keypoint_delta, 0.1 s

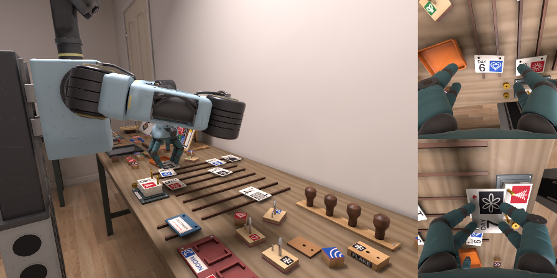R -153 252 805, 0 100 0, -86 0 -50, 38, tips 19 -27 131, 19 27 131, -19 27 131, -19 -27 131. L -169 232 967, 0 100 0, 38 0 -92, 94, tips 19 56 131, 19 -55 131, -19 -55 131, -19 55 131. Base. Camera 357, -1 22 98, 100 4 0

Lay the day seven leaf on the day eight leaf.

R487502492486501492512501507t500506499i500490498m500490497r500509498 L500500500502500496498500504t500499500i500500500r500500500 B500500500
